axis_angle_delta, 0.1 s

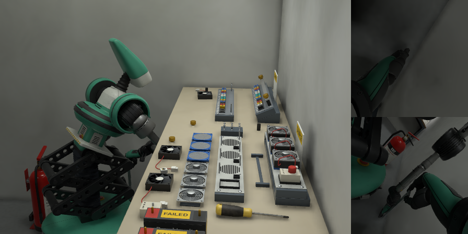R 286 189 402, -6 37 -93, -73 61 30, 4, tips 15 33 124, 16 60 125, 7 45 63, -10 43 56, -22 42 51. L 358 367 116, 77 56 -32, 31 11 94, 29, tips 55 -104 74, 27 -143 97, 4 -153 102, -17 -145 98, -40 -123 85. Base. Camera -594 -2094 1509, 44 84 -31, 88 -47 -1

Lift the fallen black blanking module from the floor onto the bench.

right position: 0.0 0.0 0.3; rotation: -0.72 0.65 0.23 2.1; gripper: 0.0; thumb: 0.3 2.4 -0.9; index: 0.5 -2.6 -1.2; middle: 0.0 0.0 0.0; ring: 0.0 -0.1 0.0; little: 0.0 0.0 0.0
left position: 0.0 0.0 0.2; gripper: 2.9; thumb: 0.0 0.0 0.0; index: 0.0 0.0 0.0; middle: 0.0 0.0 0.0; ring: 0.0 0.0 0.0; little: 0.0 0.0 0.0
